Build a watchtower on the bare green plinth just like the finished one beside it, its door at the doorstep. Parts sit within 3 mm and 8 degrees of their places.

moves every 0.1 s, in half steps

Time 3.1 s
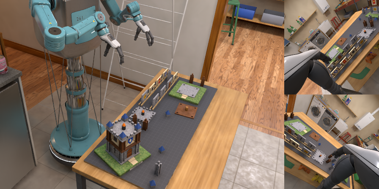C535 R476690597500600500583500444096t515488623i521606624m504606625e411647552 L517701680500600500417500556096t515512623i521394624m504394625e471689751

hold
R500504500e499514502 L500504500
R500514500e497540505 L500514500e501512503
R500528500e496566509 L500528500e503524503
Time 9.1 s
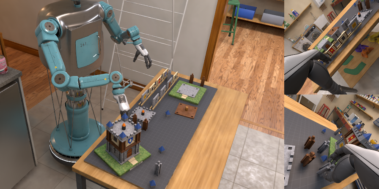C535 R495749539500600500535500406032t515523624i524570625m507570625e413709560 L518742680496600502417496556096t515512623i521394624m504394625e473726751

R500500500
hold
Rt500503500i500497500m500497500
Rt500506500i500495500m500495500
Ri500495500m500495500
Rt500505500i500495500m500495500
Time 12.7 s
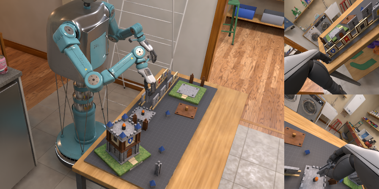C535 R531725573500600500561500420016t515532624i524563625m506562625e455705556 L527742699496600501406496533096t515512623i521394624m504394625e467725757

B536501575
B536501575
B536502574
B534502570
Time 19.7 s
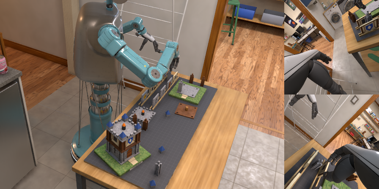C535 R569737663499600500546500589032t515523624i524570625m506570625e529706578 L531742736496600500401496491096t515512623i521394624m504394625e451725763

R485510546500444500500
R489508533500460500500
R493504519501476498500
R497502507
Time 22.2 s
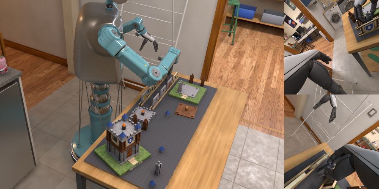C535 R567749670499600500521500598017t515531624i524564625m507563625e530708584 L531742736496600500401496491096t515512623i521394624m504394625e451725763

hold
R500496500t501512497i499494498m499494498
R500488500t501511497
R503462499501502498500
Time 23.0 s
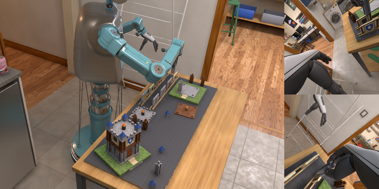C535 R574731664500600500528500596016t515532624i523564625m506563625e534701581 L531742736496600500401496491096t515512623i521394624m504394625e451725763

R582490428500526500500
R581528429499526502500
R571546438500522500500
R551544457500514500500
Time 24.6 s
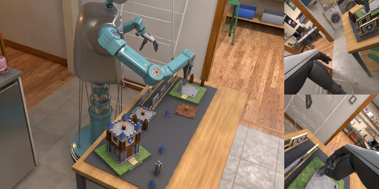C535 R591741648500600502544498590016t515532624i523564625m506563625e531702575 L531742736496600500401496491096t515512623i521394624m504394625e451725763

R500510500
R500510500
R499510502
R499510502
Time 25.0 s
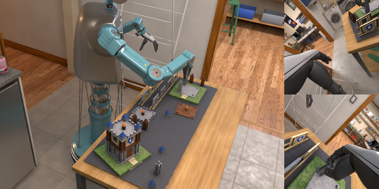C535 R591743648500600502544498590016t515532624i523564625m506563625e531702576 L531742736496600500401496491096t515512623i521394624m504394625e451725763

R500508500
Rt500511497
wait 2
Rt500506498i500497499m500497499
Rt501500500i500501500m500499500
Rt500499500m500501500
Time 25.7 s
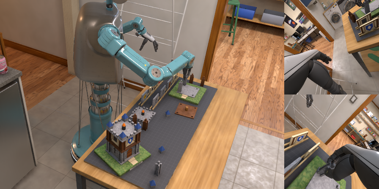C535 R591743648500600502544498590018t515531624i524564625m506563625e531703576 L531742736496600500401496491096t515512623i521394624m504394625e451725763

Rt500499500i500502500m500502500
Rt500498500i500502500m500503500
Rt500497500i500503500m500503500
Rt500494500i500505500m500505500
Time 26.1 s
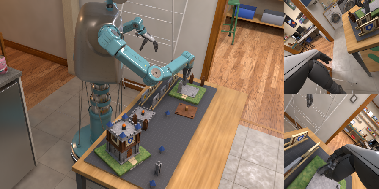C535 R591744648500600502544498590024t515528624i524567625m506567625e531703576 L531742736496600500401496491096t515512623i521394624m504394625e451725763

R500500500i500503500
Rt500496500
hold
Ri500501500
hold
R500496500
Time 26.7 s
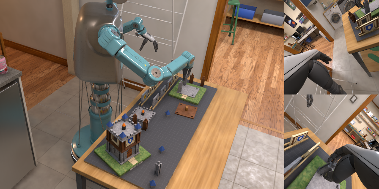C535 R591744648500600502544498590031t515524624i524570625m506570625e531703576 L531742736496600500401496491096t515512623i521394624m504394625e451725763

R500488500497500501500
R499464497495502502500
R497432492
R492422470500508500500
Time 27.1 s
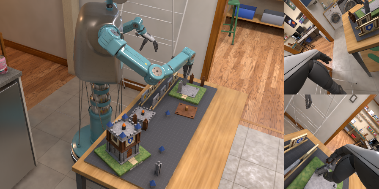C535 R591736647500600500544500590032t515524624i524571625m506570625e532700575 L531742736496600500401496491096t515512623i521394624m504394625e451725763

R484436440500516500500
R477460408500526500500
R471486387500532500500e447488401
R466504374500534500500
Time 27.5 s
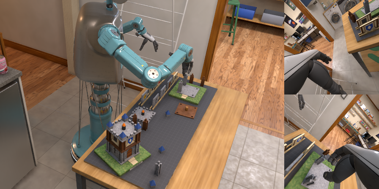C535 R586727630500600500559500581032t515524624i524571625m506570625e525696559 L531742736496600500401496491096t515512623i521394624m504394625e451725763

R464510369501534503500
R464510369501536503500
R466508370499536502500
R466508372498534499500
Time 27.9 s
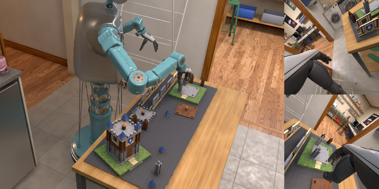C535 R578729602500600500578500563032t515524624i524571625m506570625e507691538 L531742736496600499401496491096t515512623i521394624m504394625e451725763

R466510374500534500500
R466510374499536502500
R465508371499536502500
R466508372500534500500
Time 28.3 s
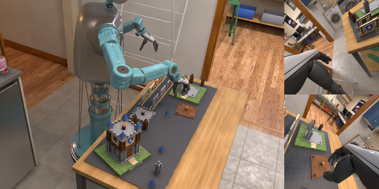C535 R570731575500600500591500541032t515524624i524571625m506570625e488674526 L531742736496600500401496491096t515512623i521394624m504394625e451725763

R466508372500534500500
R466508372499536502500e452404495
R465508371499536502500e457422502
R465508371498534499500
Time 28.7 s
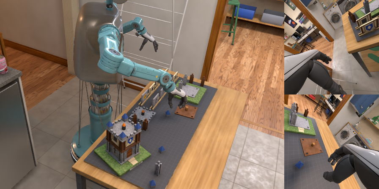C535 R563732548499600501599500516032t515524624i524571625m506570625e477653524 L531742736496600500401496491096t515512623i521394624m504394625e451726763

R466508372498534499500
R466508374499536502500
R466508374499536502500
R465508371498534499500
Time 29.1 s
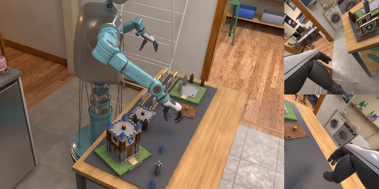C535 R555734521499600501600501490032t515524624i524571625m506570625e472645526 L531742736496600500401496491096t515512623i521394624m504394625e451726763

R465508367498536499500
R465508367500536500500
R466508370499536502500
R465508371499534502500
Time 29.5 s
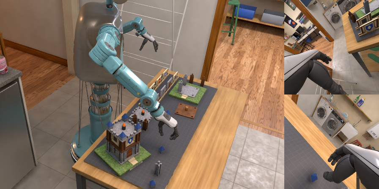C535 R547736494500600501594500465032t515524624i524571625m506570625e469648525 L531742736496600500401496491096t515512623i521394624m504394625e451726763

R465508371497536501500
R467510381498534499500
R472510394498530499500
R479508422500522500500
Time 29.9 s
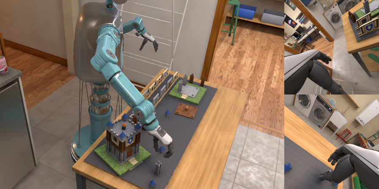C535 R540737469500600500582500443032t515524624i524571625m506570625e472657523 L531742736496600500401496491096t515512623i521394624m504394625e451726763

R487504457499512502500
R495502482
hold
R501500498
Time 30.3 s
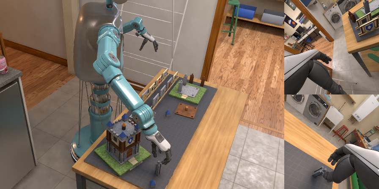C535 R538738463499600500579501439032t515524624i524571625m506570625e474660523 L531742736496600500401496491096t515512623i521394624m504394625e451726763

hold
hold
R500514500501502498500
R500530500
R500546500
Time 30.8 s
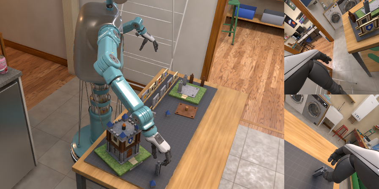C535 R538741463500600500579500438032t515524624i524571625m506570625e475661523 L531742736496600500401496491096t515512623i521394624m504394625e451726763

R500552500
R500540500498500499500
R501522498
hold
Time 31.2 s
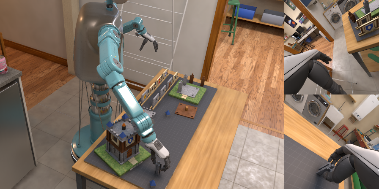C535 R539749463501600500579500438032t515524624i524571625m506570625e478666523 L531742736496600500401496491096t515512623i521394624m504394625e451726763

R500502500
hold
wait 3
Rt500504500i500496500m500495500
hold
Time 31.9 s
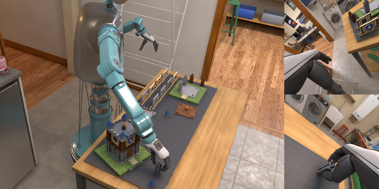C535 R539749463501600500579499438028t515525624i524569625m506568625e478666523 L531742736496600500401496491096t515512623i521394624m504394625e451726763

Rt500504500m500495500
Rt500504500i500496500m500495500
Rm500495500
Rt500503500i500496500m500495500
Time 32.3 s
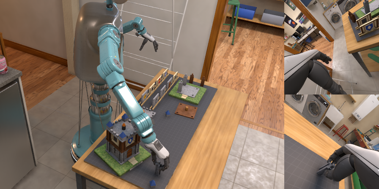C535 R539749463501600500579499438019t515529624i524564625m506562626e478666523 L531742736496600500401496491096t515512623i521394624m504394625e451726763

Rt500499500i500496500m501500500
Ri500496500
Ri500496500
Rt501505499i500500499m500497499
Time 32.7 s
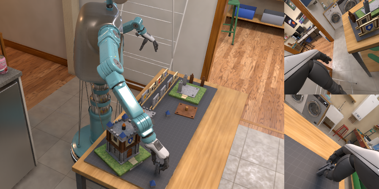C535 R539749463501600500579499438020t515527624i524561625m507562625e478666523 L531742736496600500401496491096t515512623i521394624m504394625e451726763

Rt501511498i499499499m499495498
Rt502515496i499496498m499493497
R501498503
R503494508t500508498i500496499m500495498
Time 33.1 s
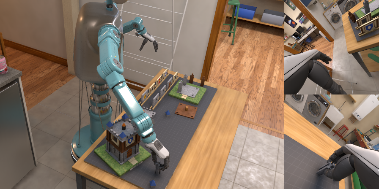C535 R539749463500600500579499438016t516531624i524562625m506561625e478666523 L531742736496600500401496491096t515512623i521394624m504394625e451726763

R510486527501500503500t500507498
R521476554501498503500
R531464580i499496499
R540456600501496498500t500509498
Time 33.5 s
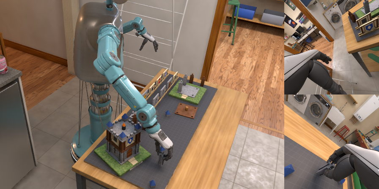C535 R544743476499600500580500439016t515530624i524562625m507561625e474658523 L531742736496600500401496491096t515512623i521394624m504394625e451726763

R544454610501496498500t500511497i499495499m500494498
R546458616500496500500t501512497
R547470617500496500500
R547484617
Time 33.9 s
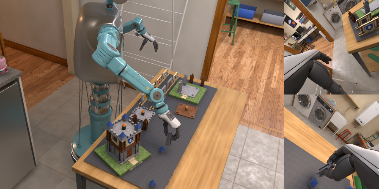C535 R554736500500600499582500442016t515531624i524562625m507561625e473649525 L531742736496600500401496491096t515512623i521394624m504394625e451726763

R546496616503496499500
R546502616
R546504616500496500500
R547502617500496500500
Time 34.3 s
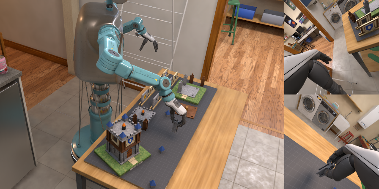C535 R564736524500600499583500444016t515531624i524562625m507561625e477656524 L531742736496600500401496491096t515512623i521394624m504394625e451726763

R547502617502494501500
R546504616
R546504616500496500500
R545504618500496500500e572586531
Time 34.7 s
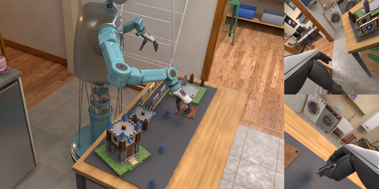C535 R574736549500600500585500447016t515531624i524562625m507561625e488673526 L531742736496600500401496491096t515512623i521394624m504394625e451726763

R545504618500496500500e576576540
R546504616500494500500
R546504616
R546504616500496500500t500509498m499494498
